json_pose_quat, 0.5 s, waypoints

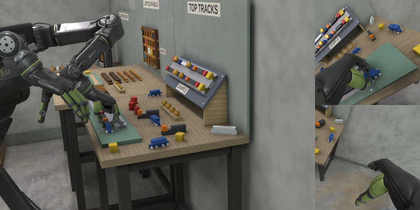R 501 -320 205, 0 1 -100, 96 29 0, 96, tips 15 -12 123, 21 106 124, 4 106 125, -13 107 122, -28 104 102. L 406 86 46, 2 1 -100, -82 -58 -2, 15, tips 15 -32 124, 24 -62 125, 6 -61 125, -10 -43 56, -22 -42 51. Base. Camera 1094 -1170 516, -35 89 -28, 94 35 -6
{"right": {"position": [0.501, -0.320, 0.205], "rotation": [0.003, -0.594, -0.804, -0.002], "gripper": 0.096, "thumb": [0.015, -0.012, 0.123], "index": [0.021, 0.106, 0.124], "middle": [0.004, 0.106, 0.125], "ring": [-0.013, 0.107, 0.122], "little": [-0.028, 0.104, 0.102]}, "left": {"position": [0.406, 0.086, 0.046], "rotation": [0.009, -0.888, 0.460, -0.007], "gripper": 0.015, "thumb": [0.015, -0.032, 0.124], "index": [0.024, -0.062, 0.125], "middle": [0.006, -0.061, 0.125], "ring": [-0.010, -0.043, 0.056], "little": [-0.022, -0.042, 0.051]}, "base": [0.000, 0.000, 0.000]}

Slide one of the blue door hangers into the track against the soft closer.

{"left": {"position": [0.381, 0.120, 0.046], "rotation": [0.012, -0.888, 0.460, -0.005], "gripper": 0.000, "thumb": [0.015, -0.052, 0.117], "index": [0.022, -0.053, 0.122], "middle": [0.006, -0.050, 0.120], "ring": [-0.010, -0.042, 0.056], "little": [-0.021, -0.042, 0.051]}}
